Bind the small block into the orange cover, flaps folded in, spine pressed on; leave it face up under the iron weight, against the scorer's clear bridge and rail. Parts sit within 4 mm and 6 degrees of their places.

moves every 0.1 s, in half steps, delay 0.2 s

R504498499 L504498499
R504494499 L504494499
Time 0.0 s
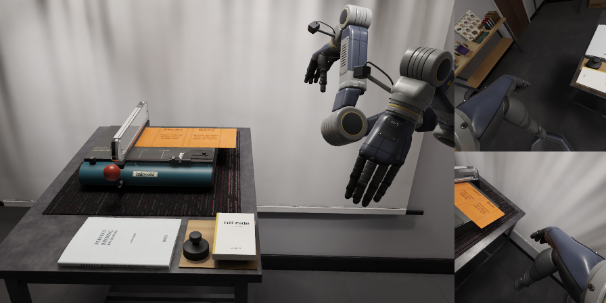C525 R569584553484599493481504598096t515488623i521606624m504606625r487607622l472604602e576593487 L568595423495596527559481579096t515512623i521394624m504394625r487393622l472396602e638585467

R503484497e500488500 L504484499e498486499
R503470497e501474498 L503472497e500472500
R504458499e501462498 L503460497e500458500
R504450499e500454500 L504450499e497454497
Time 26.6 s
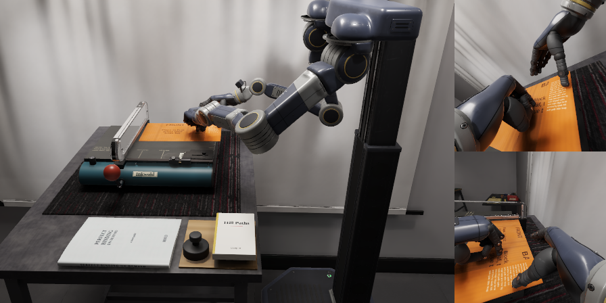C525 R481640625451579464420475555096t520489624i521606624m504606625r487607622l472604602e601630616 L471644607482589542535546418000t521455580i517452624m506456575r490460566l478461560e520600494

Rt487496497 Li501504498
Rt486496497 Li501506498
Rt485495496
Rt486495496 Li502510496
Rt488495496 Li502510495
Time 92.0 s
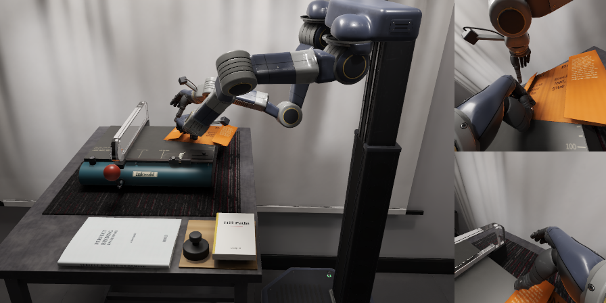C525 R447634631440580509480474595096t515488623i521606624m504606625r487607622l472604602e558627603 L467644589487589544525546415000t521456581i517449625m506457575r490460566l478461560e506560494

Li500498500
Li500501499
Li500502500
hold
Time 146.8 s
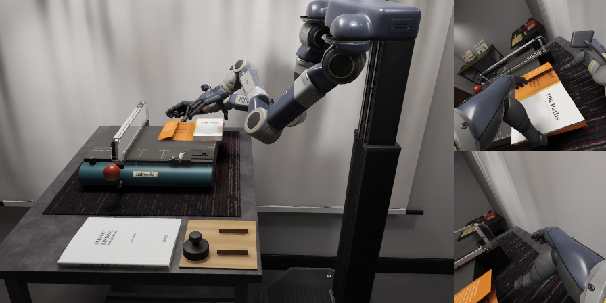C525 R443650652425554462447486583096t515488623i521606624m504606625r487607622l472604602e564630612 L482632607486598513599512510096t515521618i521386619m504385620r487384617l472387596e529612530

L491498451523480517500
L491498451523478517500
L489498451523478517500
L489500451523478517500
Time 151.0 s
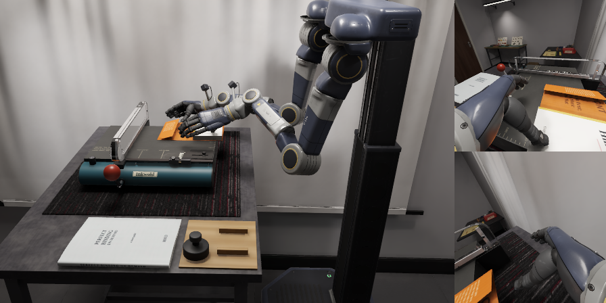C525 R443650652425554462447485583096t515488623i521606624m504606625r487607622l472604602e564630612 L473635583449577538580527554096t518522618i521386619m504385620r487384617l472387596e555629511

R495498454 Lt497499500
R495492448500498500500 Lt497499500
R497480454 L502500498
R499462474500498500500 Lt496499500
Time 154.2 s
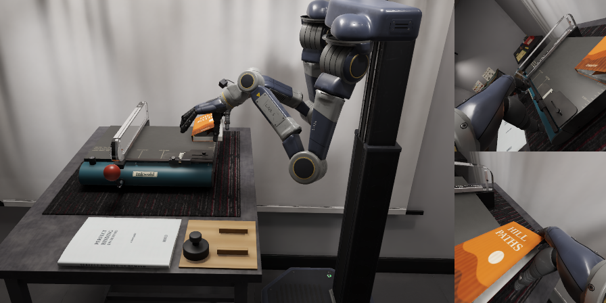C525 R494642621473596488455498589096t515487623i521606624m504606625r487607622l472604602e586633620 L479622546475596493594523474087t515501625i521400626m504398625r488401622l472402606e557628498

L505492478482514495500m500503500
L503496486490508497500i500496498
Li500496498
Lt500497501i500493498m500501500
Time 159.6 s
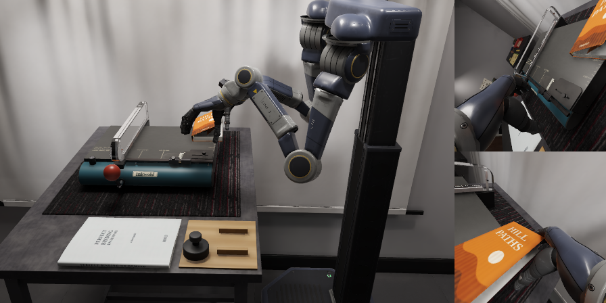C525 R494642621473596488455498589096t515487623i521606624m504606625r487607622l472604602e586633620 L480621540477595480591514460084t515502624i521403625m504404625r488403622l472403606e553625493

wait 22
R500498500 L502500496t500499500i500501500m500501500r500501500l500498499
R490498493500498500500 L501504476l500501500
R479500485500496500500 L503508452498498500500t500498500i500503500m500502500r500502500
R463500478 L502512434496496500500t500495501r500502500l500502501
R451498475 L502514422496496500500t500498500i500503500m500503500r500503500l500502501e546510495
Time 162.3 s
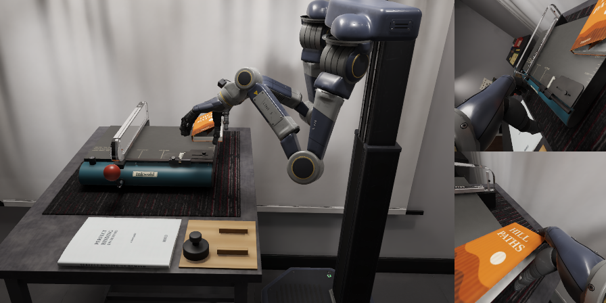C525 R492642620473596488454498589096t515487623i521606624m504606625r487607622l472604602e585633619 L480622536477595480591513460082t515501624i521405625m504405625r488404622l472403606e555626493

R447498473 L502514418496496500500t500494501m500502500
R447498473i501500500e457488446 L500514420494496500500t500499500i500502500m500503500r500503500l500503501
R447498475e457486448 L500514422494496500500t500497500i500503500m500501500
R449500475500502500500t501501501 L502514422496496498500t500490500i500506501m500503500r500503500l500502501
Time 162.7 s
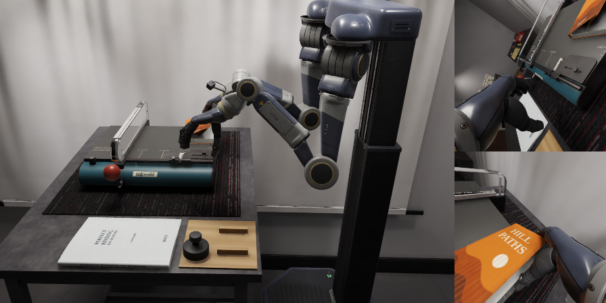C525 R481642615474596488454499589096t515487622i521606624m504606625r487607622l472604602e577632609 L480625519478595476592512462074t515497625i521408625m504407625r488407622l472406607e565628492

R449500477 L502514422496496498500t500501500i500501500m500501500
R447498475500502502500 L502514422494496500500t500493500i500505500m500504500r500503500l500502501
R447498475 L502514422494496500500t500504499i501500499m500502500
R449498475i499499500 L502514422496496500500t500497500m500501500r500502500l500503501
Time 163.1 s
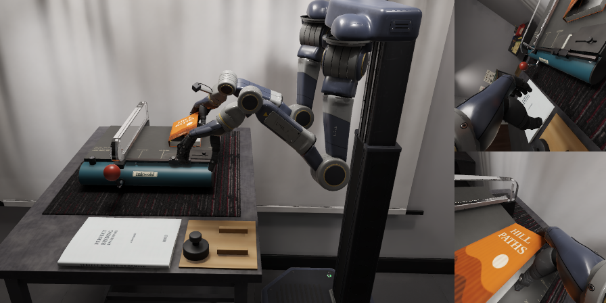C525 R469642609474596488454499589096t514488623i522606624m504606625r487607622l472604602e567629599 L480628501480594472593510465067t515493625i521412626m504410625r488410622l472408608e572630494

R449498475t502501500 L500512422496496500500t500503499i500499500m500502500
R449500475500502500500 L500512422494496500500t499500500i500502500m500503500r500502500l500503501e507494480
R449500481500506500500i500499500 L502514422494496500500t500497500i500504501m500501500
R451498485500512502500i500497501 L502514422496496500500t500498500i500503500m500503500r500503500l500502500
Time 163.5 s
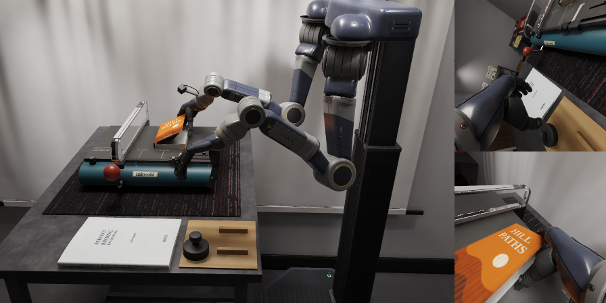C525 R457642603474596488455499589096t515488623i521605624m504606625r487607622l472604602e558624592 L480631483481593469594508467065t515492625i521412625m504412625r488412622l472411609e575630494

R456498494500518502500i500499501 L502514422496496498500t500494500i500503500m500502500
R462498502500524502500i500501501 L502512424494496500500t500499500i500501500m500503500r500503500l500501500
R470500506500522500500t499499500i500502500 L502510434496496500500t500495500i500503500l500501500
R476498507500518500500 L503508448496498500500t500502500i499500500
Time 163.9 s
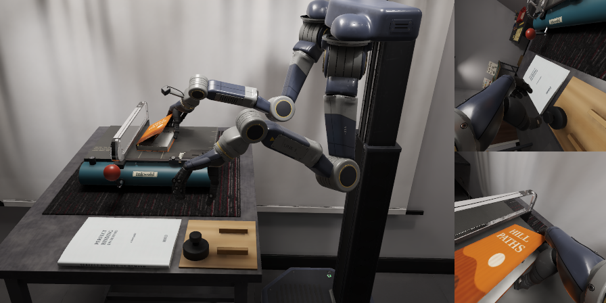C525 R446642600472596491465498594096t516488623i521604625m504606625r487607622l472604602e548617588 L480635465483592465595506469057t515488625i521417625m504415625r488415622l472413609e576628489

R480498507 L504504472i500499500
R482498505 Li500499500
R482498503
R482498503500502502500t505503501
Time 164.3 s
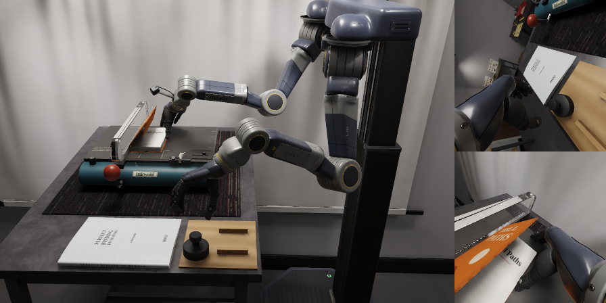C525 R441642601472596494475498597096t512486622i521605624m504606625r487607622l472604602e540611586 L480637456483591463595505470057t515489625i521417626m504416625r488416622l472415609e576627486

Rt508504502
R494500502t512506503
Rt515507504
Rt517507504
Rt519508504 L500498502
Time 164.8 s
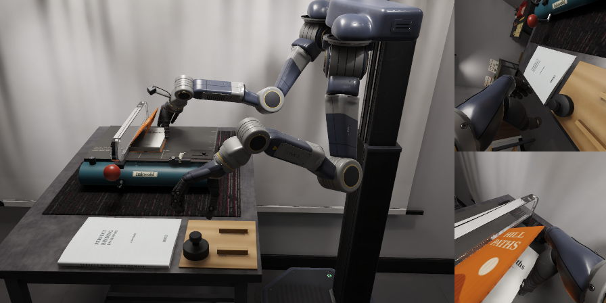C525 R438642601472596494474498597096t506484620i521605624m504606625r487607622l472604602e537609587 L480636456483591463595505470058t515490625i521417626m504416625r488416622l472414609e576627486

Rt520509504
Rt522510504
Rt523510504
Rt523511504 L498500504
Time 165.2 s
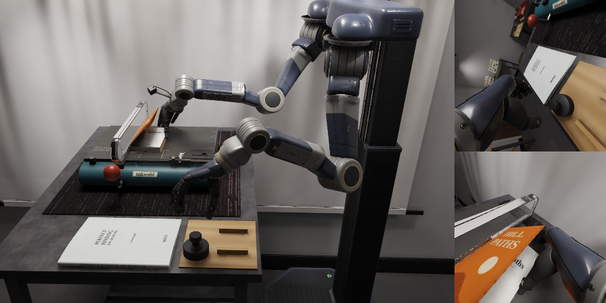C525 R439642601472596494474498596096t507485621i521605624m504606625r487607622l472604602e537609587 L480636456483591463595505470058t515490625i521417626m504416625r488416622l472414609e576627486

Rt524511504 L496500504
Rt525512504
Rt526512503
Rt525513504
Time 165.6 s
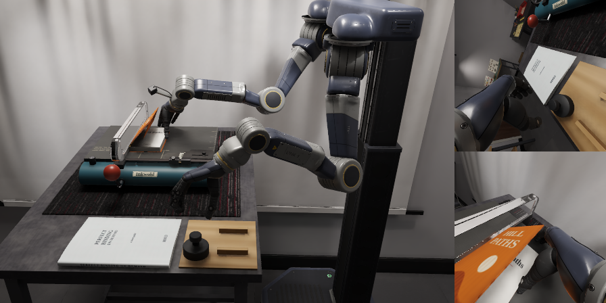C525 R439642601472596494473498596096t509485621i521605624m504606625r487607622l472604602e537609587 L480636456483591463595505470058t515490625i521417626m504416625r488416622l472414609e576627486

Rt526513504
Rt528514503 L496520504t500497500i500501500m500501500r500503500l500503500
L496554502t501488499i500506500m500503500
Rt528515503 L496572502t500498500i500501500m500501500r500503500l500503500e516512531
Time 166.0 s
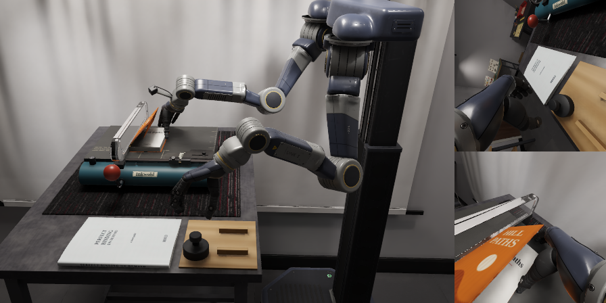C525 R439642601472596494473498596096t510486622i521605624m504606625r487607622l472604602e538609587 L480637456483591463595506470058t515490625i521417626m504417625r488417622l472415609e576627486

Rt529515503 L496572502t500490499i500506499m500504499
L496562502t499503500i500500499m500502500
Rt529516503 L496554504i500501500
L498538502i500498500
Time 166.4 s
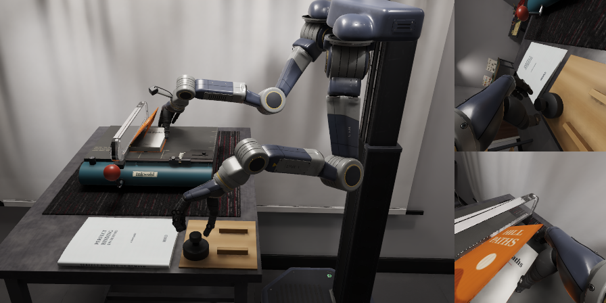C525 R440642601472596494472498596096t512486622i521605624m504606625r487607622l472604602e538609587 L480652456483591463595506470045t515481624i521422625m504420625r488420622l472418610e578629492

L498516502i500499501
Rt528517503
Rt527517503
Lt500492500i500508500m500509500r500508500l500507500
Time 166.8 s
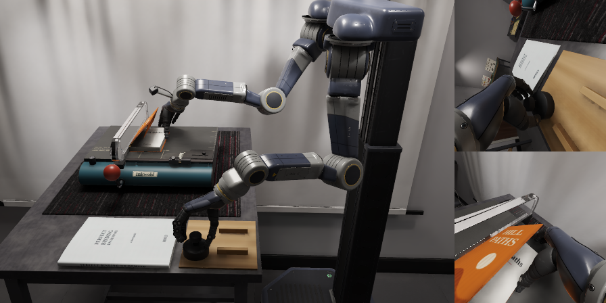C525 R440642601472596494472498596096t512487622i521605624m504606625r487607622l472604602e538609587 L480658456483591463595506470050t515485624i521420625m504420625r488420622l472418610e579630495

Lt500488500i500512500m500512500r500512500l500511500
Rt528517503 Lt500488500i500513500m500512500r500512500l500510500
Lt500490500i500513500m500512500r500512500l500511500
Lt500492500i500507500m500506500r500505500l500505500
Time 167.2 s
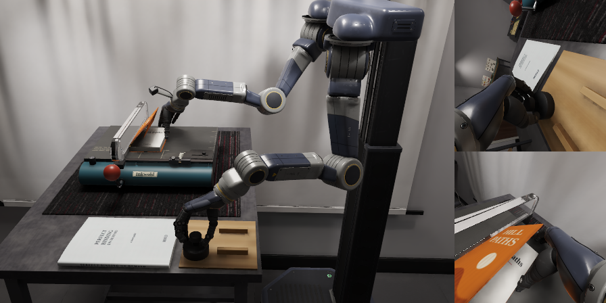C525 R440642601473596494472498596096t512487622i521605624m504606625r487607622l472604602e538609587 L480658456483591463595506470032t515477624i521429626m504430626r488429622l472427610e579630495

Rt529518503 Lt500503500i500505500r500505500l500506500
Rt528518503 Lt501490497i500506498m500503498r500505500l500506500
Lt502479493i499511496m500506497
Lt503472489i499514494m500507496
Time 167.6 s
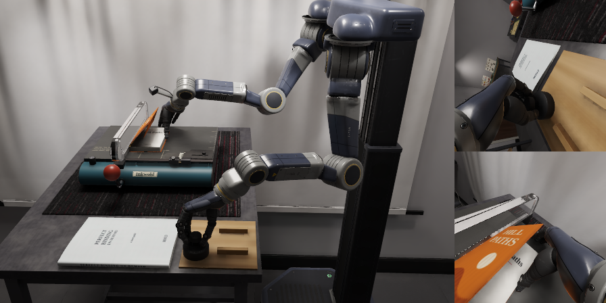C525 R440642601473596494472498596096t512487622i521605624m504606625r487607622l472604602e538609587 L480658456483591463595506470023t515474625i521437626m504436626r488437622l472435610e579630495

Rt528518503 Lt503472490m500508497
Lt502473490i500516495m500509497r500502500l500502500
Rt528518502 Li500517494m500510496
Li499518494
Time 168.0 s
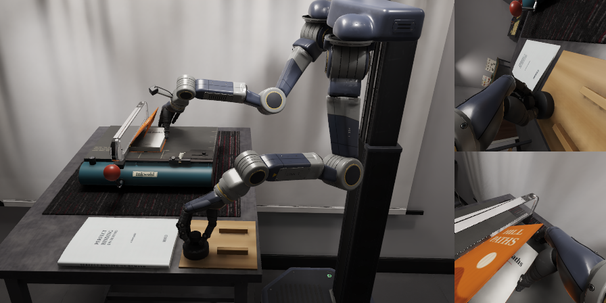C525 R440642601473596494472498596096t512488623i521605624m504606625r487607622l472604602e538609587 L480658456483591463595506470018t516469623i521437625m504436625r488441622l472439610e579631496

Rt528519502 Lt501475491i499517494
hold
Lt500477492i499516495m501509497
Rt529519502
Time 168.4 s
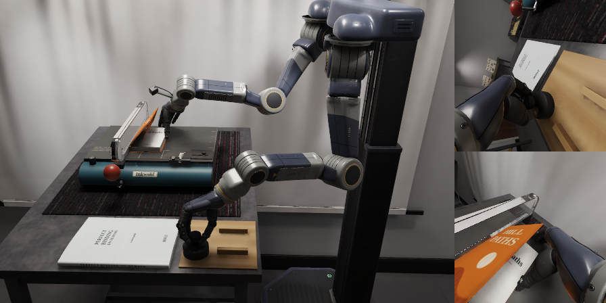C525 R440642601473596494472498596096t512488623i521605624m504606625r487607622l472604602e538609587 L480658456483591463595506470017t516469624i521437625m503437625r488443622l472441610e579631496

L494500504t500478492i499515495m501508497
Lt500479492i500514495
Rt528519503 Lt500480493
Lt500481494i499513496m501507497
Rt527520503 Li499513496
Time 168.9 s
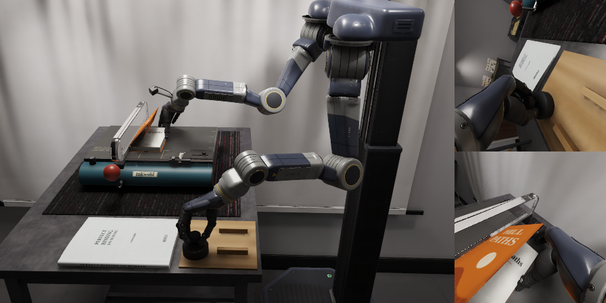C525 R440642601473596494472498596096t513487623i521605624m504606625r487607622l472604602e538609587 L479658456483591463595506470017t515470624i521438625m503437626r488443622l472441610e579630495

hold
L496490504
L496480504
L496470502
